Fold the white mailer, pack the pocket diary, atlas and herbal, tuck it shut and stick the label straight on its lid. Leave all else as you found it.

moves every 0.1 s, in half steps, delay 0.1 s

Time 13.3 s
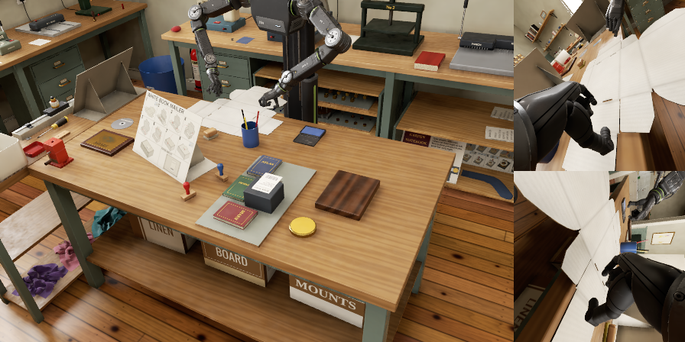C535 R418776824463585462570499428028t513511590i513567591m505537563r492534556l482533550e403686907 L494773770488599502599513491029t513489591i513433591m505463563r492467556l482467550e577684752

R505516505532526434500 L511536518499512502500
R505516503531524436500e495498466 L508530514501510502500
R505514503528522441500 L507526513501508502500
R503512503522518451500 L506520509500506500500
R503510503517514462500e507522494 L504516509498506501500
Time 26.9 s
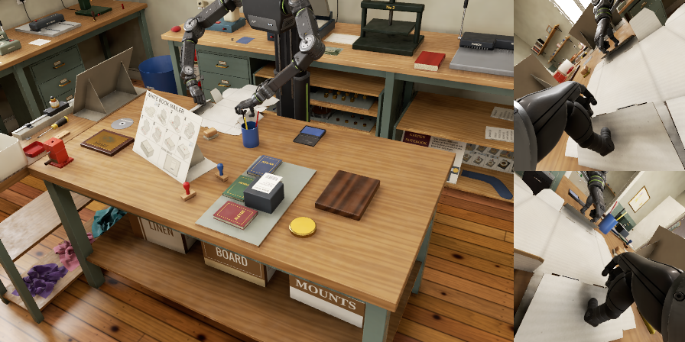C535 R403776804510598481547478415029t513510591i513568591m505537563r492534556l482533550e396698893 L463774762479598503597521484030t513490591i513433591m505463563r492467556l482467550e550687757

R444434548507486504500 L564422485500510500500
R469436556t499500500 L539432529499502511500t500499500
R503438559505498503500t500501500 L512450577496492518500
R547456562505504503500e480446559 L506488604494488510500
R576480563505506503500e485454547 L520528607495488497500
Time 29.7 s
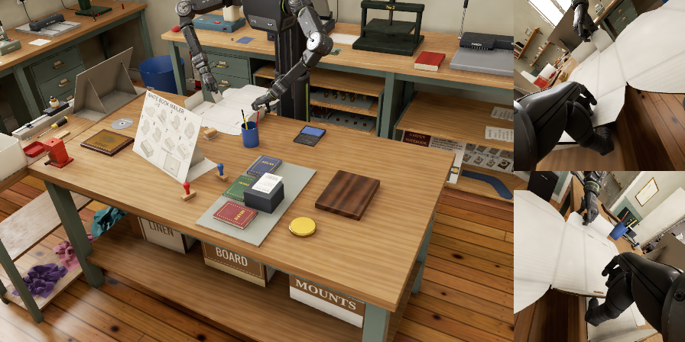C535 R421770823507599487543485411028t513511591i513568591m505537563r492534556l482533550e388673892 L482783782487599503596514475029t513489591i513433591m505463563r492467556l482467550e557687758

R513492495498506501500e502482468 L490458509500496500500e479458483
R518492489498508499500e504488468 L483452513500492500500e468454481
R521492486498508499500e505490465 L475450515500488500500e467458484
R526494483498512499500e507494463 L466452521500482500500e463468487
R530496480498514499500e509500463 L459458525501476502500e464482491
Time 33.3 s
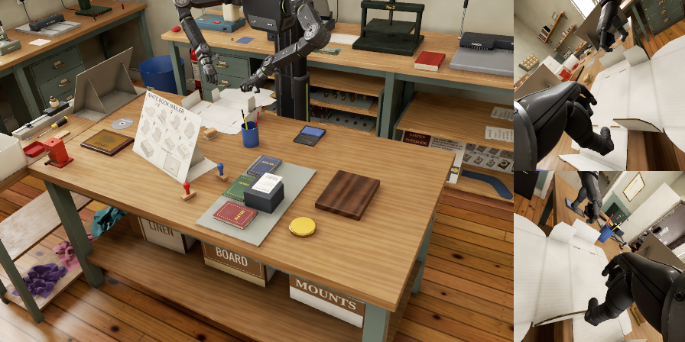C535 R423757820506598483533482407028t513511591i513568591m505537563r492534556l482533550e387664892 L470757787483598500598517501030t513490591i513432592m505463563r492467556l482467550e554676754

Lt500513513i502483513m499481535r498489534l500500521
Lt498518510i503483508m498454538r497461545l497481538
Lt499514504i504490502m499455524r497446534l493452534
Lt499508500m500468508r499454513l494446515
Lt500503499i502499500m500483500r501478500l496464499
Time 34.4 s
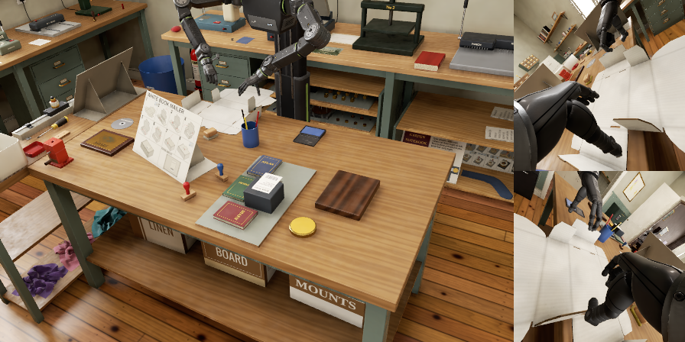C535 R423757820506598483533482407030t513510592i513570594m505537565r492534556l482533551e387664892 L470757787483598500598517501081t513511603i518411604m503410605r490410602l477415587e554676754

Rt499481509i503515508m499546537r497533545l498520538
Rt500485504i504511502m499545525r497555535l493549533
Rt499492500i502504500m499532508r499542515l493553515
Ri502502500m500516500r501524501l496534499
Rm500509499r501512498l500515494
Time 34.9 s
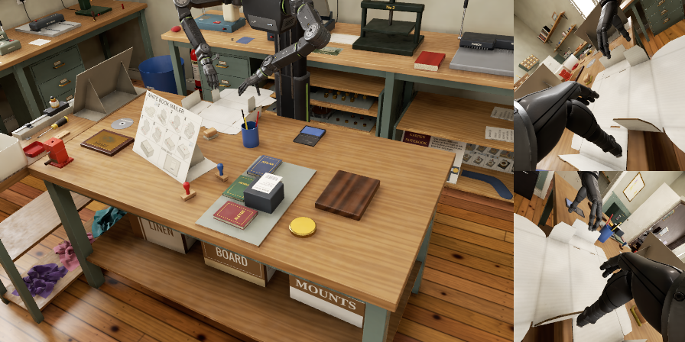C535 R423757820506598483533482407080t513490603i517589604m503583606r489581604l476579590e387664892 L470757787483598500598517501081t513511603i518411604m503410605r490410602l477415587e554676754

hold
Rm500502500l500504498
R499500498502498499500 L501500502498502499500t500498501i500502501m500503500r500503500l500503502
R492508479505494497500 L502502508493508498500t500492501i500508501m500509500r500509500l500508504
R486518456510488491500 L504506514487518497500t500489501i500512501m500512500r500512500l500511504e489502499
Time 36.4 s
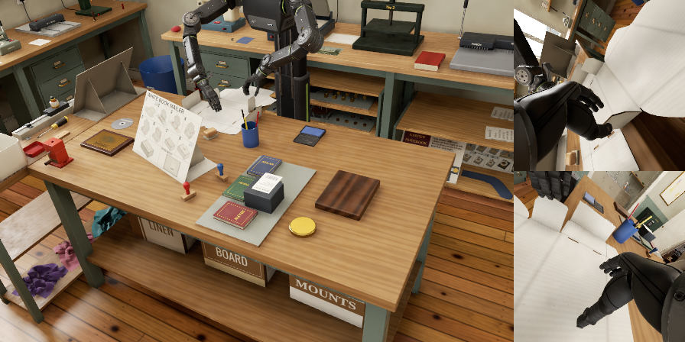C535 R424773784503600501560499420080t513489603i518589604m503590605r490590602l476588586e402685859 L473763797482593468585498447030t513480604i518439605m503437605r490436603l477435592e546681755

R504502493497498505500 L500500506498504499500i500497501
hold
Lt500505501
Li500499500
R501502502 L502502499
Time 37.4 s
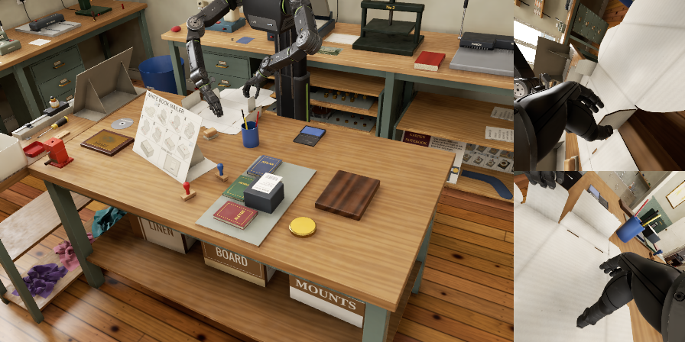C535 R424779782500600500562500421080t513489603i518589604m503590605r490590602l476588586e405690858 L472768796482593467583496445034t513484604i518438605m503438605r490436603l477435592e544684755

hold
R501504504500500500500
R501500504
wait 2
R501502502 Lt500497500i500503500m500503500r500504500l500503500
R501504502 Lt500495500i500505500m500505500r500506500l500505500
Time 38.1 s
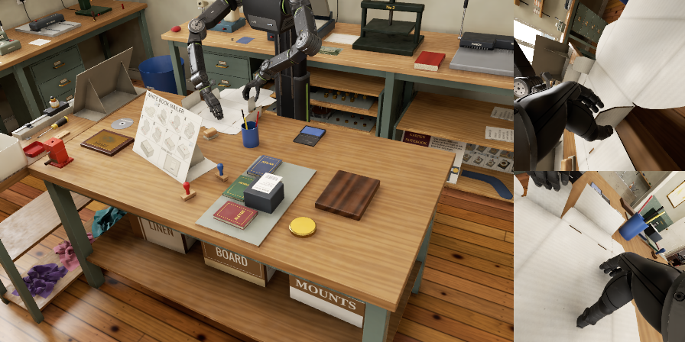C535 R424781782500600500562500421080t513489603i518589604m503590605r490590602l476588586e406692858 L472770795482593467583496444033t513484604i518438605m503438605r490437603l477435592e544685755

R501506502 Lt500495500i500505500r500506500l500505500
R501504502 Lt500496500i500505500m500505500r500506500l500505500
R501506502 Lt500496500i500505500m500505500r500506500l500505500
R501506502 Lt500496500i500505500m500505500r500506500l500505500
R501508504 Lt500496500i500505500m500505500r500506499l501505500
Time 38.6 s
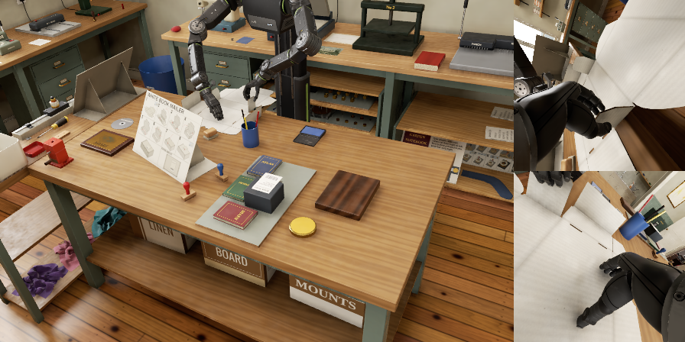C535 R424782782500600500562500421080t513489603i518589604m504590605r490590602l476588586e407693858 L472770795482593467583496444019t513477604i518445605m503446605r490446603l476443592e544685755

R501510504 Lt500496500i500506500m500505500r500506499l501505500
R501512504 Lt500496500i500506500m500505500r500506500l500505500
R501514502 Lt500495500i500506500m500505500l500505500
R501514502 Lt500495500i500506500m500505500r500505500l500505500
R502516501 Lt500495500i500506500m500505500r500504500l500505500
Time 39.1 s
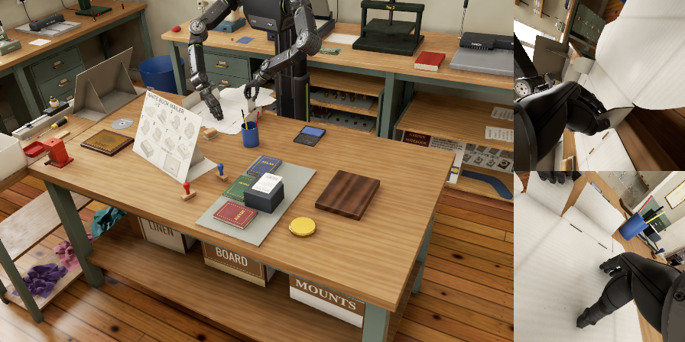C535 R424782782501600498562498421080t513489603i518589604m504590604r490590602l476588586e407695858 L472770795482593467583496444005t513471605i518454606m503453605r490454602l477451592e544685755

Rm499499502 L498500501t500495500m500505500l500504500e516518506
Lt500494498i500505498m500501499r500505500l500506500e537536515
R501516504 Lt502480491i499510495m500503497l500505500e557550522
Lt504468483i498515493m501506496r501505498e562558531
Rt500502500m498500502 Lt505465480i498516492m501507496r501506497e561560536
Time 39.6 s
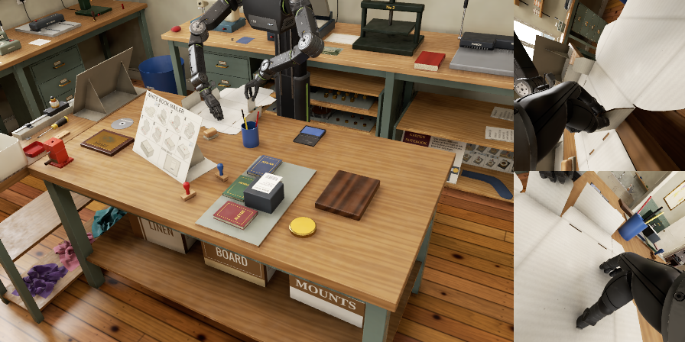C535 R424782782501600497562497421080t513488603i518589604m504589604r490590602l476588586e408695859 L472770796482593467583496444000t513469605i518459605m503457604r489459603l476459592e551691758

Lt505465480i498517491m501508496e558560541
Rt500502501 Le555560544
Rm498500503 Li498518491r502507496e549558545
Rt500503501 L498496492505500495500e528536528
Rt500504501m498501502 L492492486513498488500
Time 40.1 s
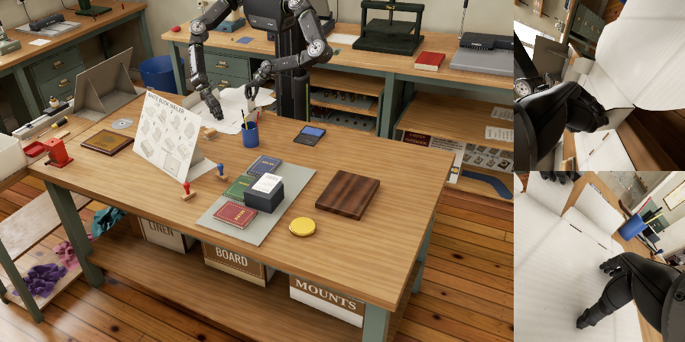C535 R424782782501600497562497421080t512489603i518589604m504589605r490590602l476588586e407695859 L472770796482593467583496444000t513468604i517458605m505458604r489458603l476460592e561702766

L481488476522498480500
L473484468530498473500r501505497
Rt501503500 L467484461535498468500
Rt502502500 L467486459538498465500
Rt503502500m501498501 L464488458538498465500
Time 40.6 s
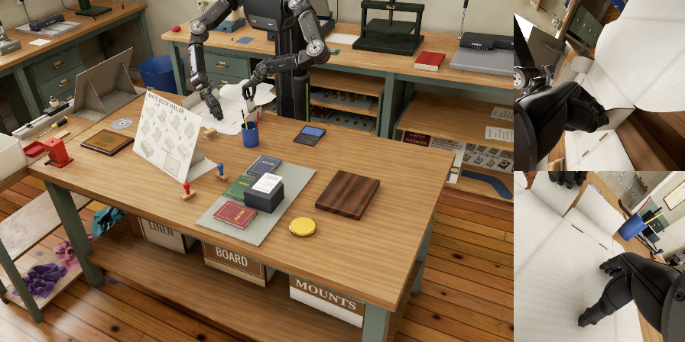C535 R424782781501600497561498421080t511492603i518589604m500592605r490590602l476588586e408695858 L469768791498599483582492444000t513468604i517459605m505458604r490458602l476460592e552697761

Rt503502501m502497502 L464492458538498465500
Rt504503501m502496501 L461498454538498465500
Rm503495502 L461504454538498465500
Rt505502501m503494502 L461512454538500465500
Rt505501500m504493502 L464518458539500467500
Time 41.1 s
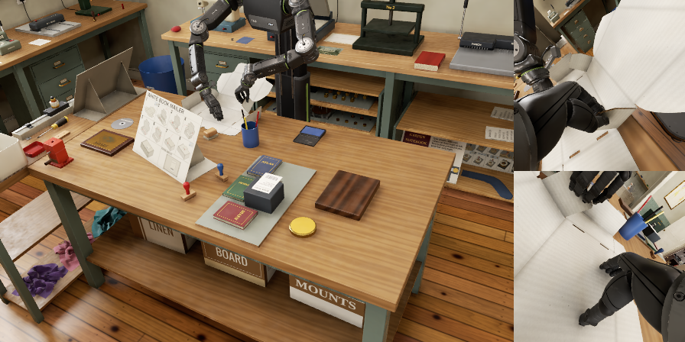C535 R424782782500600498561498421080t511492603i518589604m500593605r489590602l476588586e408695858 L463767784522597509580487441000t513468604i517459605m505458604r490457603l476460592e538696760

Rt505501500 L470520464534500471500
Rt505501500m504492502 L476520471529500476500
Rt505501500m505492502 L485518481519500485500i498516492r501509495
Rm505491502 L493512489508500492500
Rm505490502 L500508500496500499500
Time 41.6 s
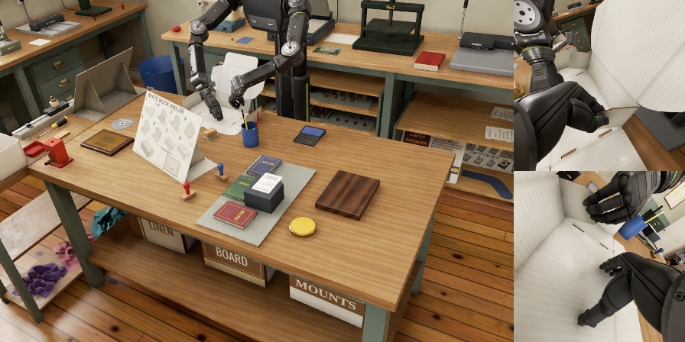C535 R424782781500600498561498421080t513491603i518589604m502593605r490590602l476588586e408695858 L458768779538588529577487438000t513468604i518459605m505457605r490456603l476460592e524700764

L507502511485500504500
Rm504489502 L514498521471500510500
L519494532460502515500
Rm504489503 L523492540455502518500t505466481i497515493m499510495
Rm504488503 L523492541456502520500
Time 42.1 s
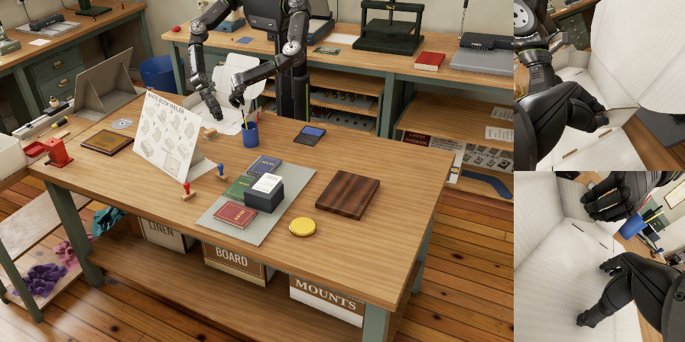C535 R424782781500600498561498421080t514491602i518589604m503592604r490590602l476588586e408695858 L460767782534593516577482439000t513468604i519459605m505457605r490455603l476460592e531696761

L520494536461502518500e537474484
L516498529469500516500t506466480i497514493m497511494r500509495e528480489
Rt502503501m503487503 L511498520480500511500
Rt501503501
hold
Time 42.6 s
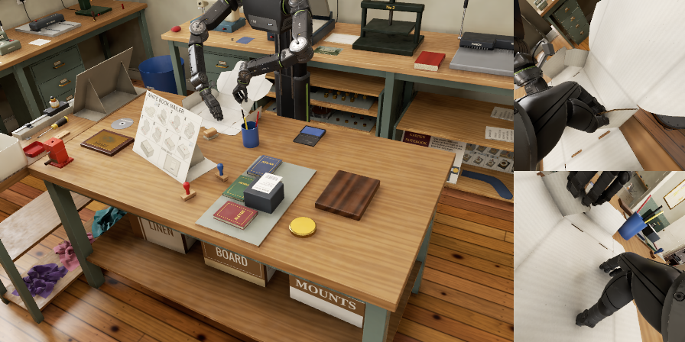C535 R424782781501600497561498421080t515490603i518589604m504591605r490590602l476588586e407695858 L463767787524597495579478442000t513469605i519460605m506458605r489456602l476460592e537693758

Rt500503501
L498500501498498501500
Rt499504501m502488502
hold
Rt498504500
hold
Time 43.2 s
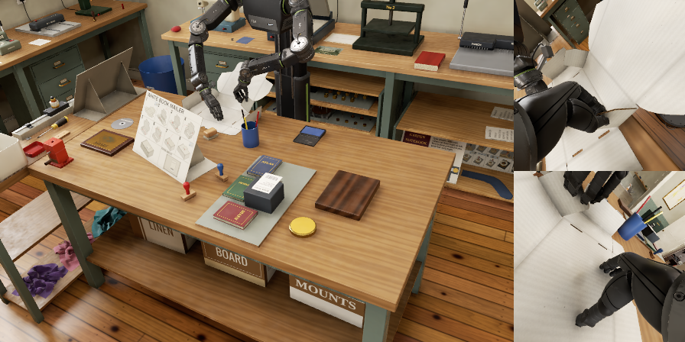C535 R424782781501600497561497421080t515490603i518589604m504589605r490590602l476588586e407695858 L463767788523597494579478443000t513468605i519459605m506458605r488456602l476460592e537693758

Rm501489503
Rt498503501
Li497513494m498511493r503509496
hold
Rm501490502
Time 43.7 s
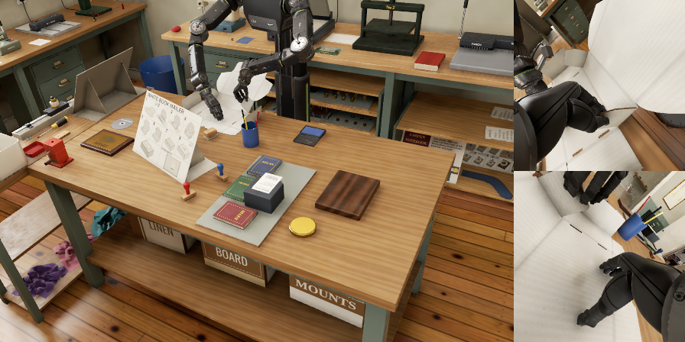C535 R424782781501600497561497421080t513491603i518589604m504588606r490590602l476588586e407695858 L463767788523597494579478443000t513468604i519459605m505458605r490457602l476460592e537693758

Rm501491502 L498500499i497514493m499510494r500507496
hold
hold
Rm501492502 Lt506465480m498513492r501508496
hold
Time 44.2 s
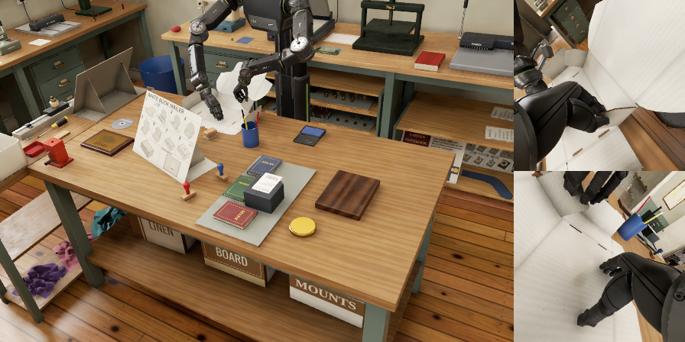C535 R424782781501600497561497421080t513491603i518589604m504588605r490590602l476588586e407695858 L463767788523597494579478443000t514468605i519459605m506458605r489457602l476460592e537693758

Rm501493502
Li497513494m500508496
Lm501506497
Rm501494502
hold
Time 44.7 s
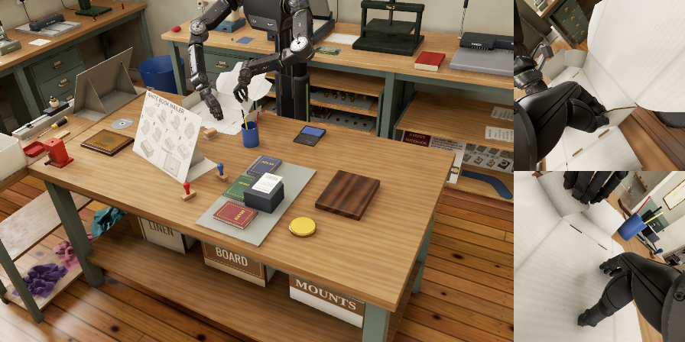C535 R424782781501600497561497421080t512491603i518589604m503588605r490590602l476588586e407695858 L463767788523597494579478443000t513468604i519459605m503457605r489457602l476460592e537693758

hold
Li497514493m501508495
Rt501502500m501495502
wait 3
Rm502495502
Rt502502501
hold
Rm501496503
hold
Rt503502500
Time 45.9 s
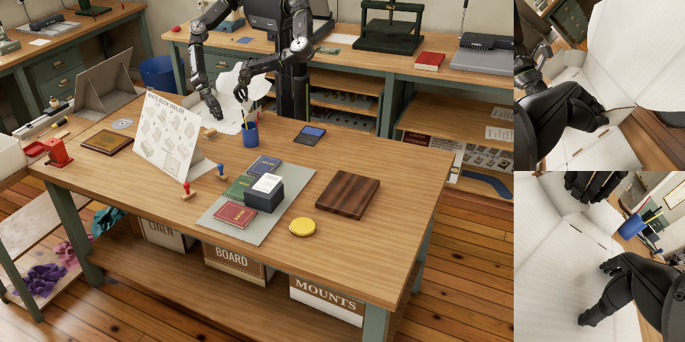C535 R424782781501600497561497421080t512492603i518589604m503589606r490590602l476588586e407695858 L463767788523597494579478443000t513468604i518459605m502457605r489457602l476460592e537693758

Rm501496502
Rt503501500
hold
Rm501496501
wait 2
Rm501497502
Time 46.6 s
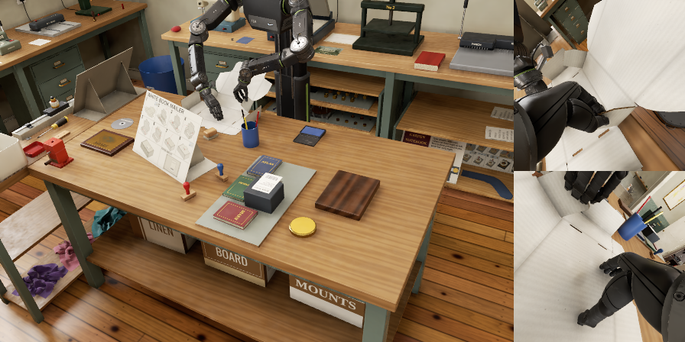C535 R424782781501600497561497421080t513492603i518589604m503589605r490590602l476588586e407695858 L463767788523597494579478443000t513468604i518459605m502457605r489457602l476460592e537693758

hold
Lt505466480
hold
hold
hold
Rm502497501
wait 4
Li499513494m502509495
Rm501497502
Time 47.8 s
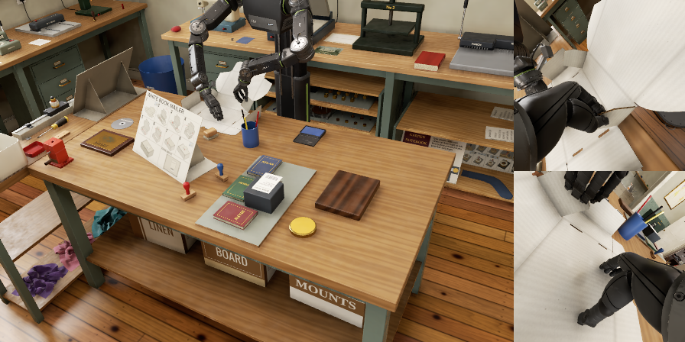C535 R424782781500600498561498421080t513492603i518589604m503590605r490590602l476588586e407695858 L463767788523597494579478443000t513468604i517459605m502457605r489457602l476460592e537693758

hold
Li500514494m500512493r502509496
hold
hold
Rm501497503
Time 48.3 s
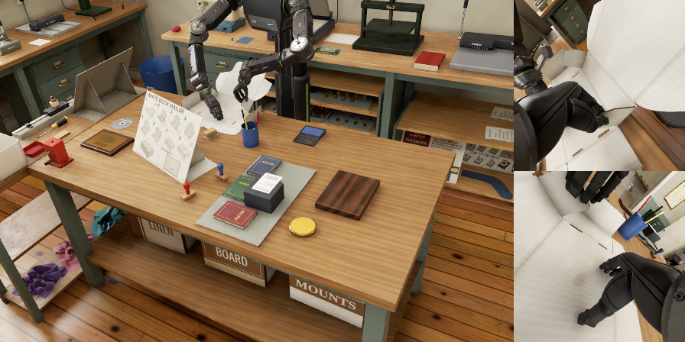C535 R424782781501600498561498421080t513492603i518589604m503590605r490590602l476588586e407695858 L463767788523597494579478443000t513468604i517459605m504458604r490457602l476460592e537693758

hold
hold
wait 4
Rm501498501
hold
hold
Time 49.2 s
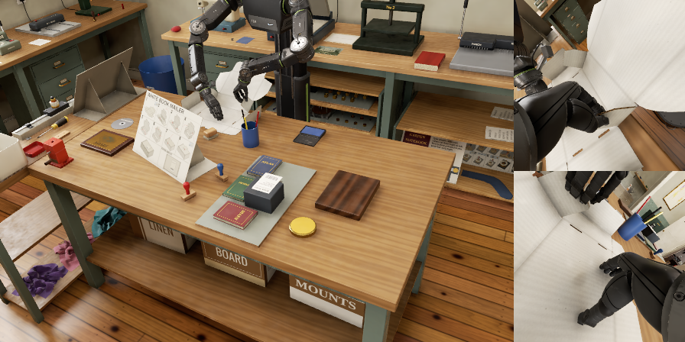C535 R424782782501600497561497421080t513493603i518589604m503590605r490590602l476588586e407695858 L463767788523597494579478443000t513468604i517459605m504458604r490457602l476460592e537693758

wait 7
Li499512495
hold
hold
hold
Rt503501500
hold
hold
hold
hold
Rm501497502
hold
R503512505
R503502503
R504482501
R504454501t500499501m501496501e483450490
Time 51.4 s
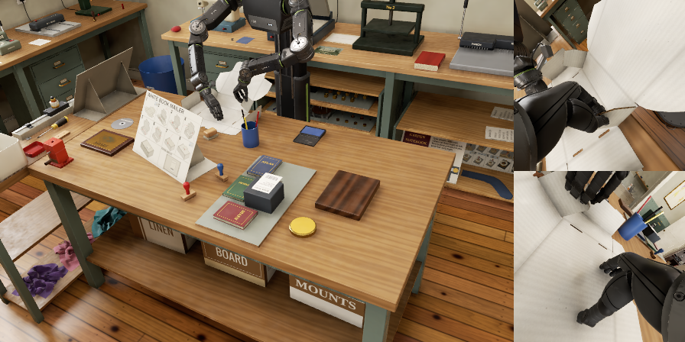C535 R424782782501600498562498421080t516493603i518589604m503590606r490590602l476588586e407694858 L463767788523597494579478443000t513468604i518459605m504458604r490457602l476460592e537693758

R502418499t498497501e469422494
R499388504t497497500m500501499e461398500
R490372511t498498500m499503499e458394513 Lt504465479r501504498
R475370521e458396528
R455378533
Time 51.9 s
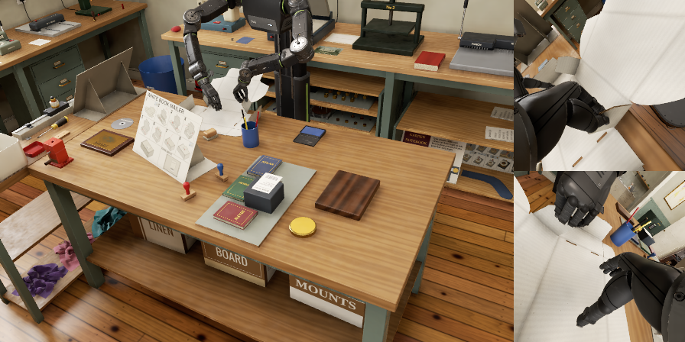C535 R423762782500600499562500421080t513490603i518589604m503589606r490590602l476588586e399675860 L463767787523597494579478443000t514468604i518458606m504459604r491461601l476460592e537693758

R433392544 Li498514493r500502499
R419402552
R410408559
R407412562e467460579 Le496502501
R405414562e474464573
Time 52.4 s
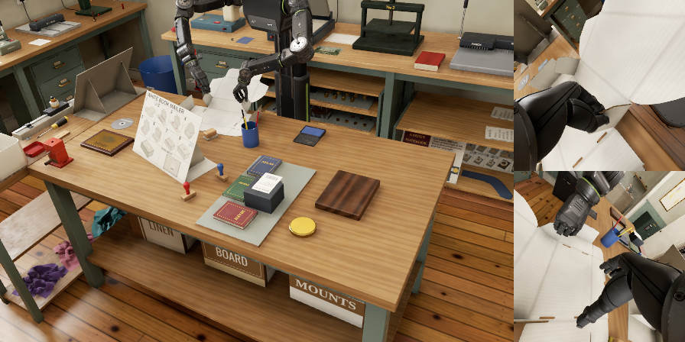C535 R407743792500600500562500421080t513490603i518589604m503589606r490590602l476588586e391663874 L463767787523597494579478443000t514467604i518457606m504459604r490460601l476460592e537693758

R404416560e480464573
R404416560
R413424556
R428436548
R449454534 L506498517499496498500
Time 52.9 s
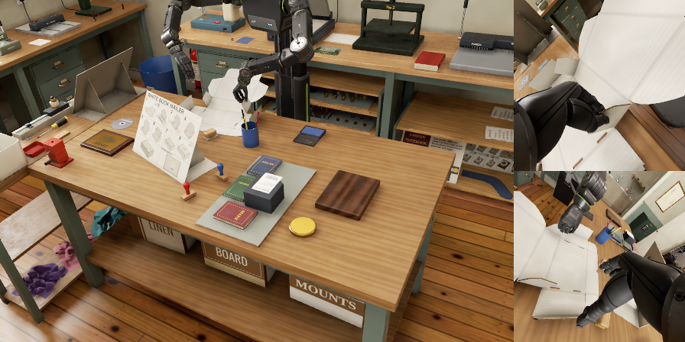C535 R390727803500600500562500421080t513490603i518589604m503589606r490590602l476588586e388658888 L463767787523597494579478443000t514467604i518457606m504459604r490460601l476460592e537693758

R470472520 L513498542499488496500
R488486509 L519496572500478494500t503466480m501511493
L521496596502468491500
L517496611501458489500
L506498618503452487500i498517492m502508494
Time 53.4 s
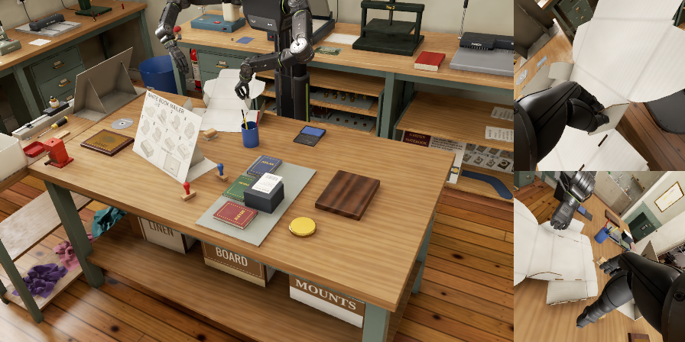C535 R386724805500600500562500421080t513490603i518589604m503589606r490590602l476588586e388657890 L466766800528596497585474455000t514466604i518456606m502459604r491461601l476460592e537696760

L490500620503444487500t502467480i498518492m502507495r500501500
L473500617505440486500
L457500611505434486500
L442500604507432488500m500513492e416556559
L429502591509428487500m499515491r500502499e403534554
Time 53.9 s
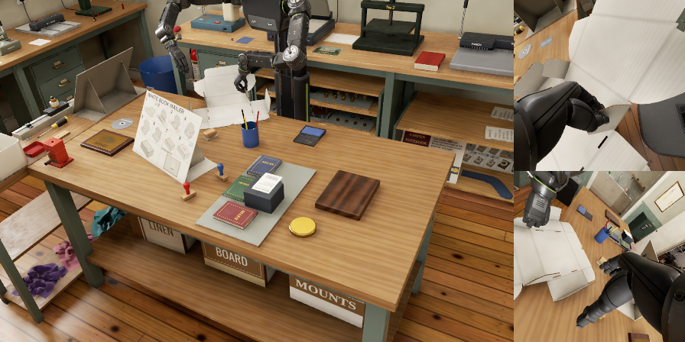C535 R386724805500600500562500421080t513490603i518589604m503589606r490590602l476588586e388657890 L461767823535593513594466491000t514466604i518456606m505458604r490460601l476460592e526708769

L417502579510426489500e390508547
L408502566512424489500m501511493e387490542
L402502551512422491500m501510494e401492547
L401502534513422493500e413492548
L402502520513422495500m502508495e428494548
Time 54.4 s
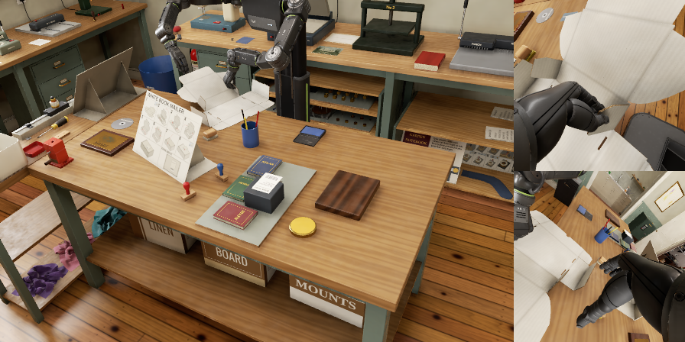C535 R386724805500600500562500421080t513490603i518589604m503589606r490590602l476588586e388657890 L443767837530588536584457534000t514467604i518456606m503459603r490461601l476460592e506708778

L405502506514422496500e442500546
L407502493514422498500t501467480m502507496
L411502478514422498500
L417502466515420500500
L423502452513420503500i497519491m501509494
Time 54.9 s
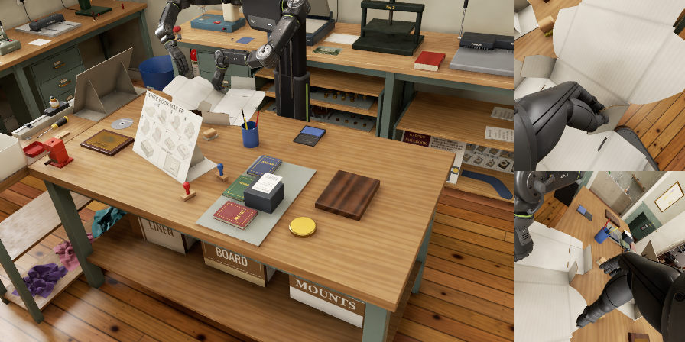C535 R386724805500600500562500421080t513490603i518589604m503589606r490590602l476588586e388657890 L423768836508583555555451567000t514466604i518456606m503458603r490461601l476460592e497709787

L431504444514420505500
L441504431514422505500m501511493e491506519
L450504420512422507500m499513491r500501500e497504511
L462504409512422507500e502504501
L472504400511422510500m501509495e510506497
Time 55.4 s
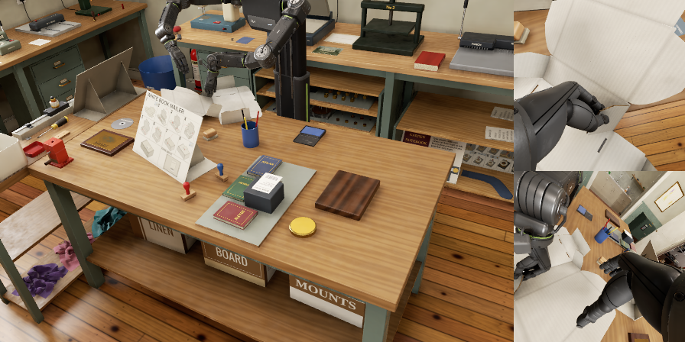C535 R386724805500600500562500421080t513490603i518589604m503589606r490590602l476588586e388657890 L409768824475578558516445582000t514467604i519456606m504459603r490461601l476460592e495711791

L480504392511424510500e513506493
L487502386509426510500e514504490
L490502383506432509500e510500489
L489502381504440509500t501467480m502508496r501502499e505496488
L491502389504450507500e499492490
